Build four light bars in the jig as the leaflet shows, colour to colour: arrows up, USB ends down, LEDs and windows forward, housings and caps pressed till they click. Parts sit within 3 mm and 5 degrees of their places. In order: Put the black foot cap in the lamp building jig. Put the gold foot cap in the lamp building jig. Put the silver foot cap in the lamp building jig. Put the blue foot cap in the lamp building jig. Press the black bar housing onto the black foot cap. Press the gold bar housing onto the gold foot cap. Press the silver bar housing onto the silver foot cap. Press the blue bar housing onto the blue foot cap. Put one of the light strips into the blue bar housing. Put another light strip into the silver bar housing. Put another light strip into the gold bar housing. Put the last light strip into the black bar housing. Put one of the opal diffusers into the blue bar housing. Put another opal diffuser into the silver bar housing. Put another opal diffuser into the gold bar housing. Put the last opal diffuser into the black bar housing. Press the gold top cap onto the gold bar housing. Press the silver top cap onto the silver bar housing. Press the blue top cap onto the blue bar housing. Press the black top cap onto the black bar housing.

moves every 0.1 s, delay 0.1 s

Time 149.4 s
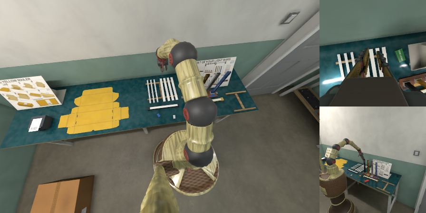C564 R510701449512594531599486504025e525573341 E491564

R459539493483496504500
R458539496486496507500
R465536500491498508500
R474531503495499507500
R484522504498499505500
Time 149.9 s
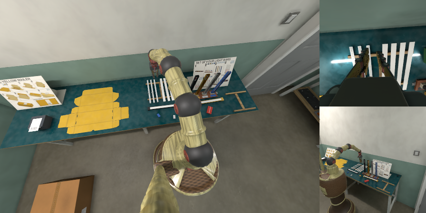C564 R489722448503600505599496512026e515599355 E491564

R493513503500498503500
R499506500501498501500
hold
hold
hold
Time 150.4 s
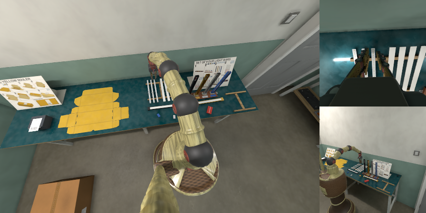C564 R486728449500600504599499515025e514608358 E491564

hold
hold
hold
R503498499
hold
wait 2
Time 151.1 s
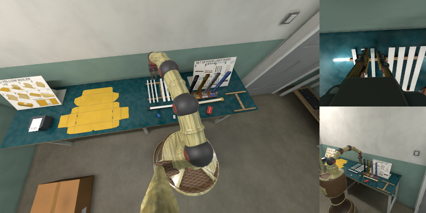C564 R486728449500600504599499515025e514608358 E491564

R501500499
R502502499500499501500
R502507498
R502511498
R501514498
R501513499
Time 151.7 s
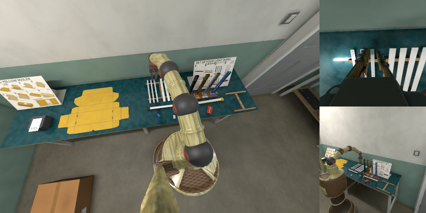C564 R486732449499600504599500516026e514610358 E491564

R501510499
R501505499
hold
Re499517501
R501498499500500500482
